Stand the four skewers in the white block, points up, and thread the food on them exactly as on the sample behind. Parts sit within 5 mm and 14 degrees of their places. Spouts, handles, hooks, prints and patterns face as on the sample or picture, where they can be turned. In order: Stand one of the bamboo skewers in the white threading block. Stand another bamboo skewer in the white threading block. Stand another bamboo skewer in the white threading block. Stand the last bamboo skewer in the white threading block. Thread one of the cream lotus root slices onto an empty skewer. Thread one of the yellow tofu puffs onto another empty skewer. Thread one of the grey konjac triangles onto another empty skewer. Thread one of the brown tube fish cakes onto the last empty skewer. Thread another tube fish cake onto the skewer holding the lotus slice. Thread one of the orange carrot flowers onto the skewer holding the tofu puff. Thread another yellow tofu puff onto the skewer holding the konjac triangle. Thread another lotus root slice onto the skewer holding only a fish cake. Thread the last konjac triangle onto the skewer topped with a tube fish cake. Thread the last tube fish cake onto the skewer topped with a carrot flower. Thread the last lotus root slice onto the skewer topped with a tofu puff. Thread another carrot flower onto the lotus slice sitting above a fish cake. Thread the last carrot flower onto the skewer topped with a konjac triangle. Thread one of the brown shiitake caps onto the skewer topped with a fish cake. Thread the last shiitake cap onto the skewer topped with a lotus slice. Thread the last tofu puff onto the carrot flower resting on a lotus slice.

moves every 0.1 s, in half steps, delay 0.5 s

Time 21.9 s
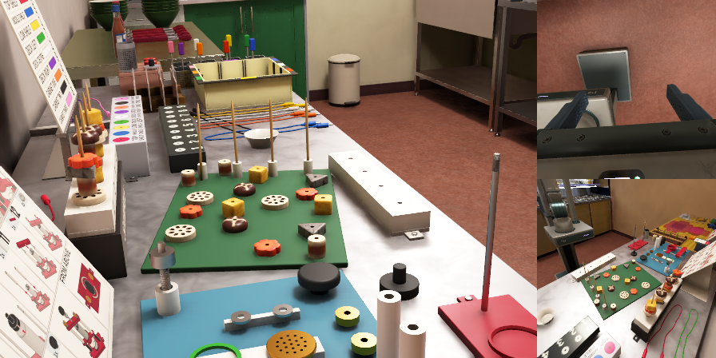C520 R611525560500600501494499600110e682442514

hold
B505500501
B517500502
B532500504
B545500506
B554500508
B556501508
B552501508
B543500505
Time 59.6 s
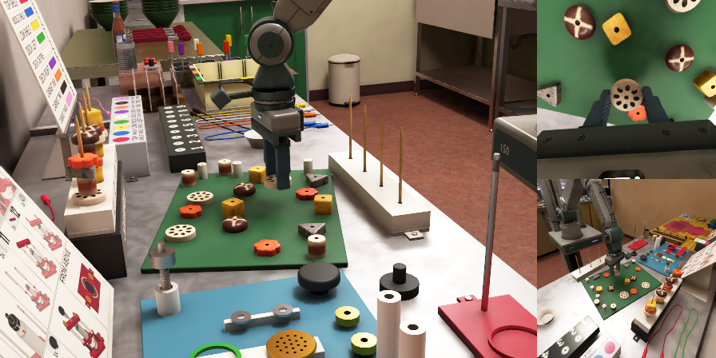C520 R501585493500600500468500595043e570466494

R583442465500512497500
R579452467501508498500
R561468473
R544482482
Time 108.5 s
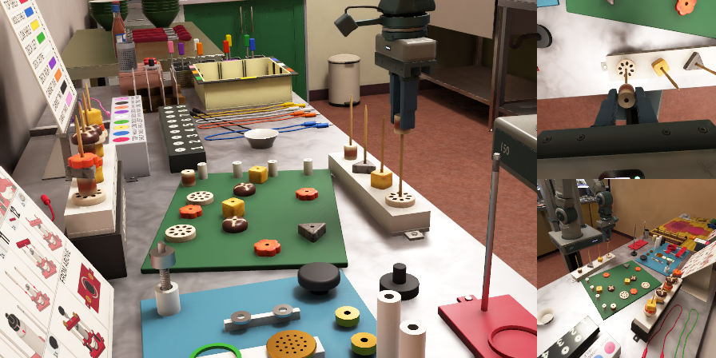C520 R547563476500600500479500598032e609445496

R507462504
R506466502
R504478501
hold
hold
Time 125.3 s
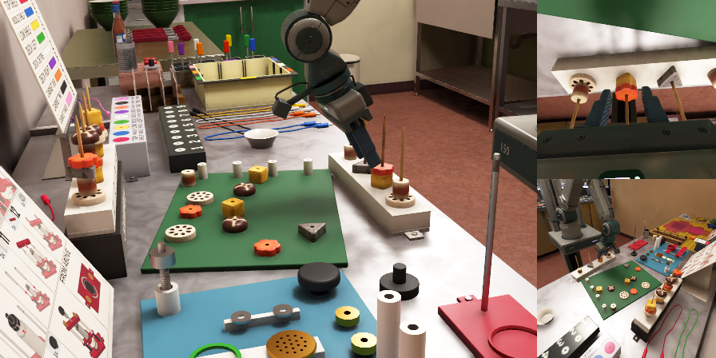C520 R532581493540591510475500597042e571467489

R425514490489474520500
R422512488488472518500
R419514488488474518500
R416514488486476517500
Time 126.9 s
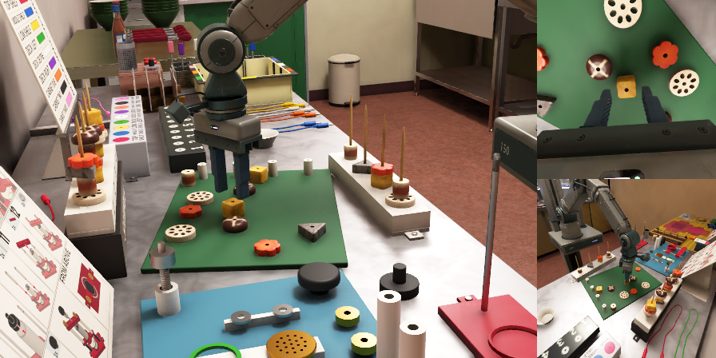C520 R480590486500600500430500571042e554484495

hold
hold
R500498500500500500497
R500500500500500500496
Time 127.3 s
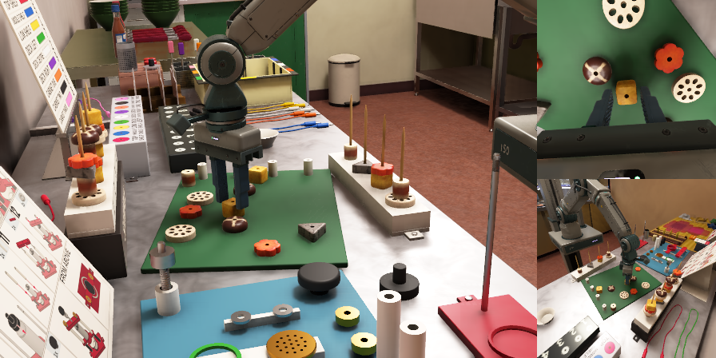C520 R480596485500600500429500570035e552488495

hold
R500500500500500500497
hold
hold
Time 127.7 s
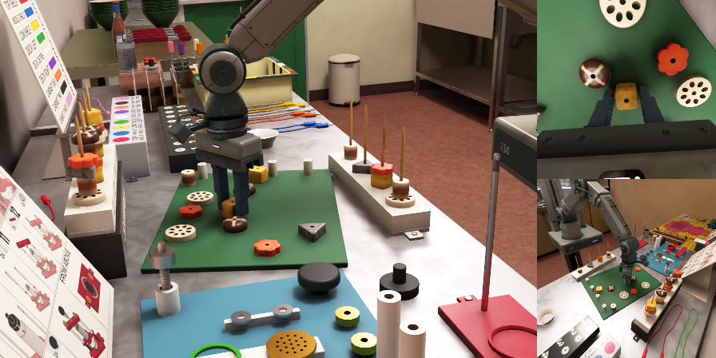C520 R480597486500600500429500571032e552488495

hold
hold
R500482500
R502462501
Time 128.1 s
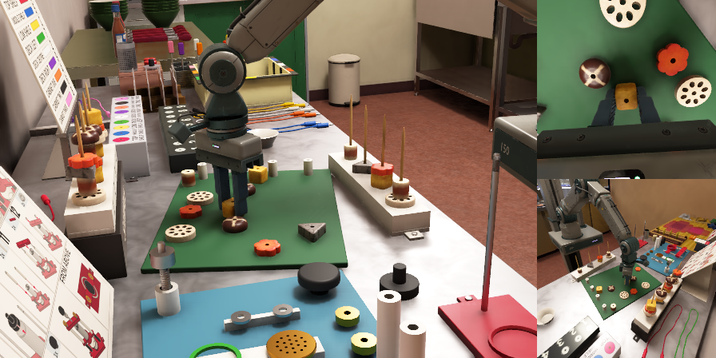C520 R480597486500600500429500571028e552489495

R513440506
R528430513
R552428525500502500500
R573436534
R585442542500504500500e573422516
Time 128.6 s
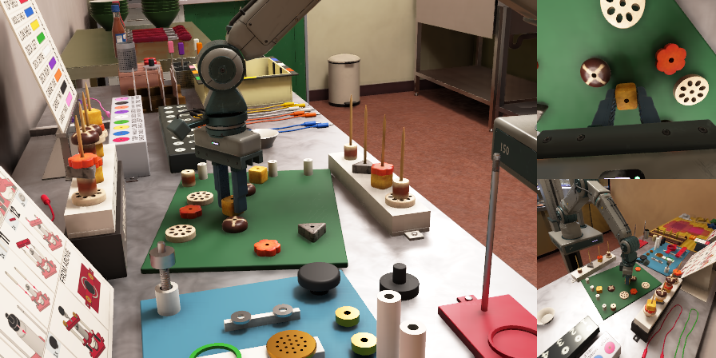C520 R480593486500600500429500571028e553486495

R589446543
R589448540
R588448541500504497500
R589448543
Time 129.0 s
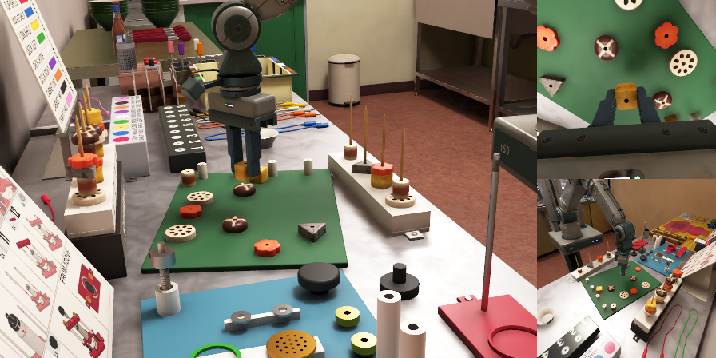C520 R490579490500600500430500571028e564472498

R589448543501502498500
R586452540500502500500
R580460538
R563474531501502498500
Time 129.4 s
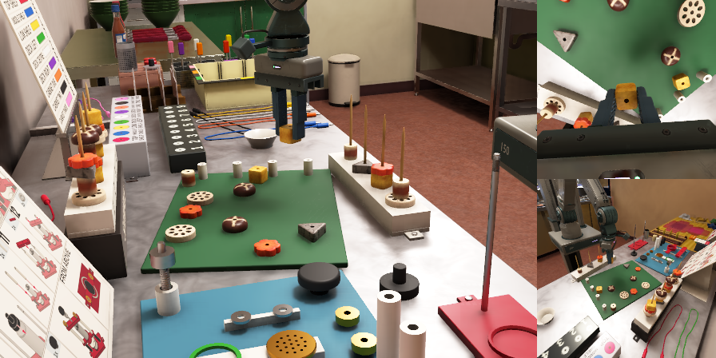C520 R510567499500600500432500573028e581457502

R543488520
R522496511
hold
hold
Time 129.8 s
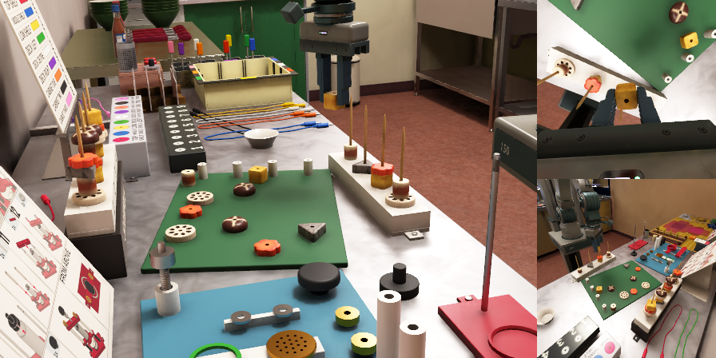C520 R528557508499600500433500574028e601447506

hold
R511506506
R520512514
R520518514
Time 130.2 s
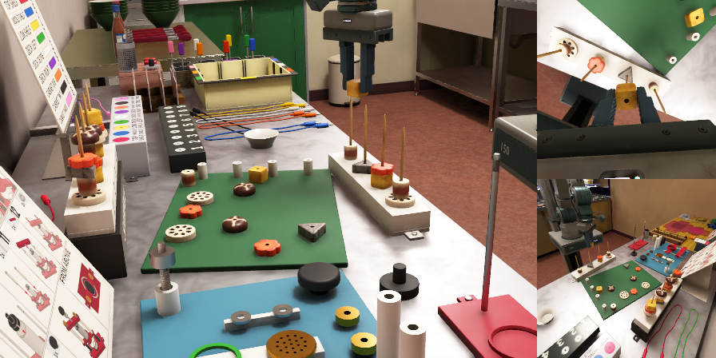C520 R534555511500600500433500574028e606445507

R514520509
R507520504
R502520501
R500518500
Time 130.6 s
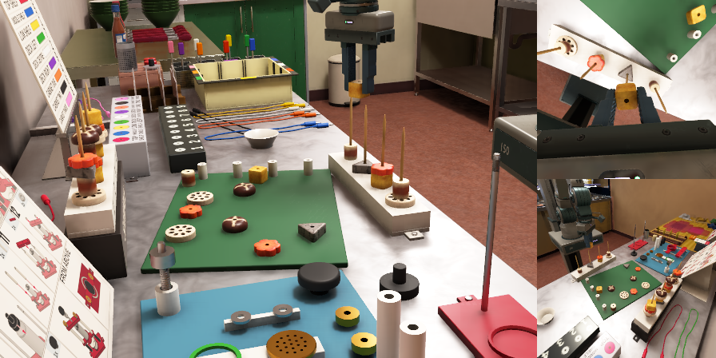C520 R537556512500600500433500574028e607445507

R498516499500500500508
R500510500
R500502500
R500484500
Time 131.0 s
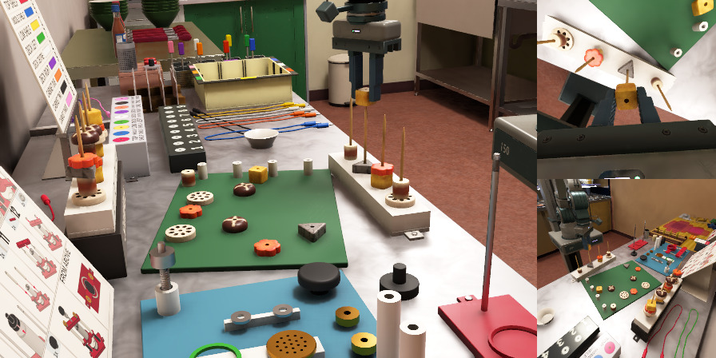C520 R538561513500600500433500574028e606445508

R500468500
R500462500
R500466500
R500480500
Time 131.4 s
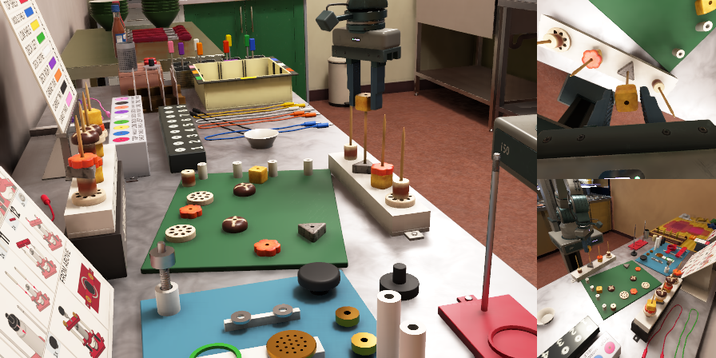C520 R538563513500600500433500574036e604446508

R499492502
hold
R500500500
R500500500500500500477
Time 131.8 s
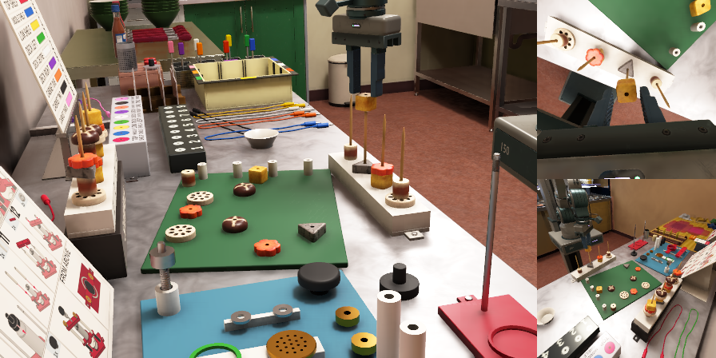C520 R538555513500600500433500574036e609444508

hold
R500500500
hold
hold
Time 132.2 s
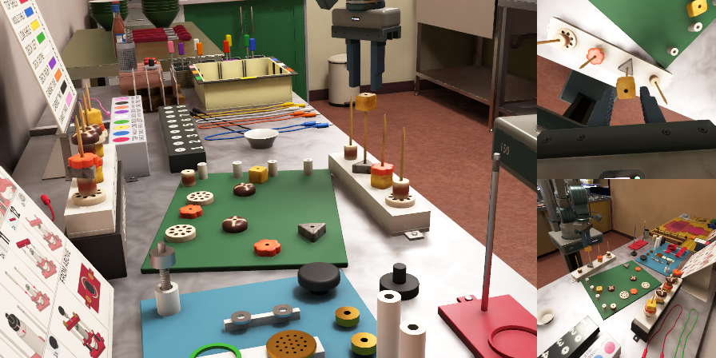C520 R538555513500600500433500574036e609444508

R500508500
R500516500
R500522500
R500522500
R502526501
R500532503
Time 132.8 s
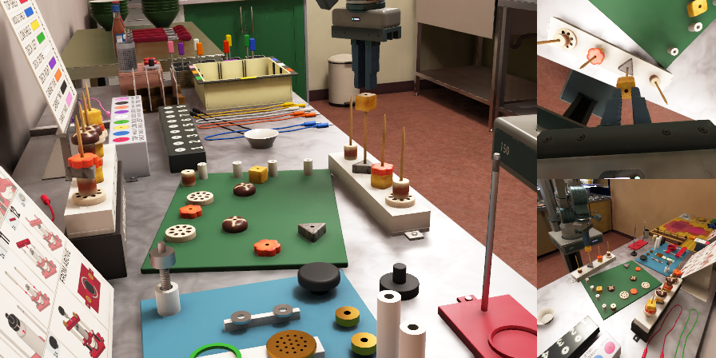C520 R538555513500600500433500574013e609444508

R499534502
R500532500
R500532500
R502534501
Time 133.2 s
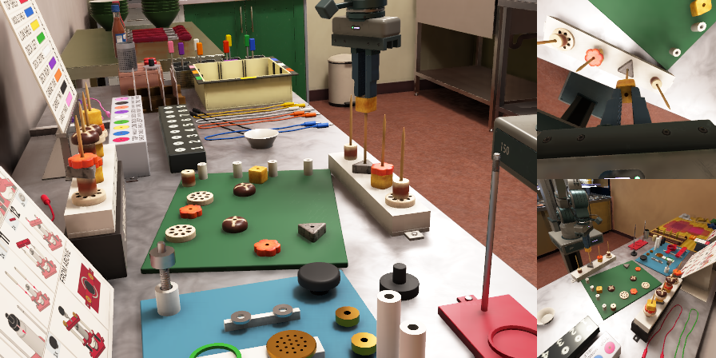C520 R538559513500600500433500574013e606445508

R499534502
R499532502
R500532500
R500532500
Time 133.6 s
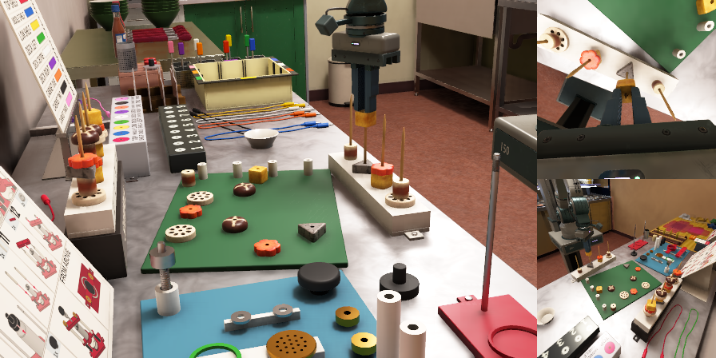C520 R538566513500600500433500574013e601447508

R502532501
R500532503
R499528502
R500520500
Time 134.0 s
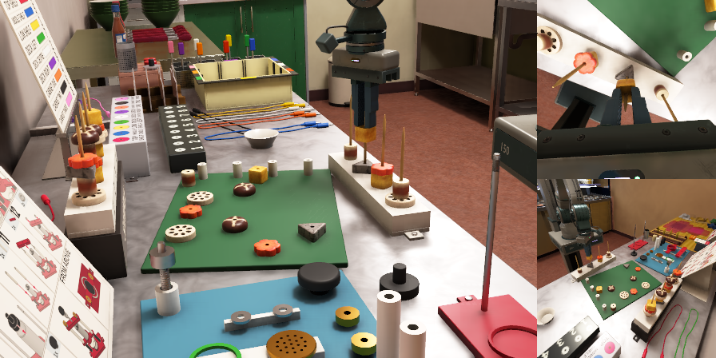C520 R538573514500600500433500574013e596449508

R500514500
R500512500
R500512500
R500510500
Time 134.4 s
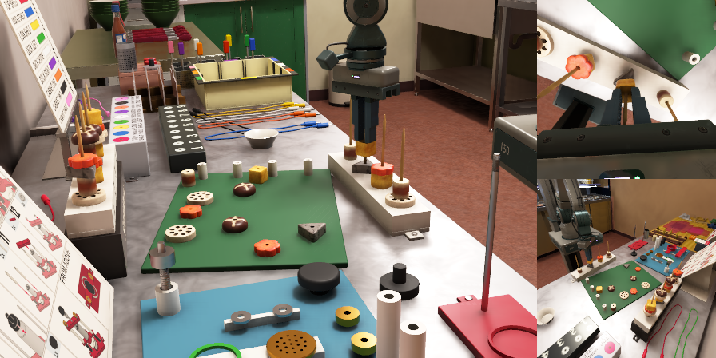C520 R538581514500600500433500574013e591451508

R500510500
hold
hold
hold
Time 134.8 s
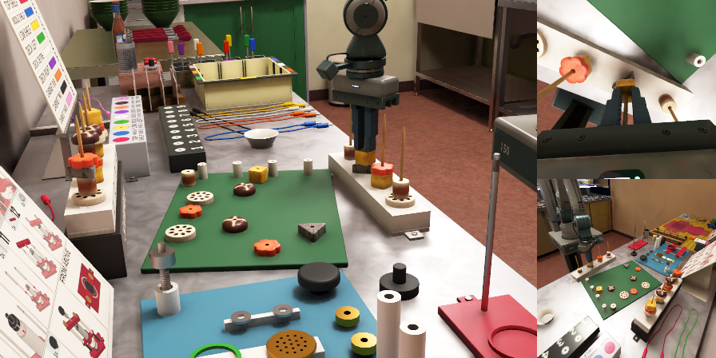C520 R538583514500600500433500574013e589452508

R500504500
R498494499
R495484496498500499540
R480482483500500500540
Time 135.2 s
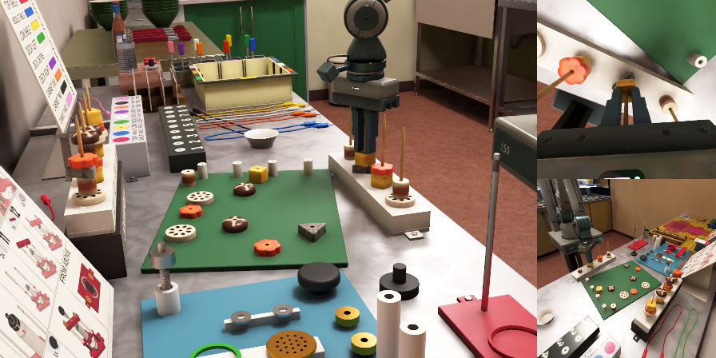C520 R538583514500600500433500574013e588452508

R465490471500500500540
R438500465500502500515
R419506469500504500500
R404510478500508500500
R398514486500510500500
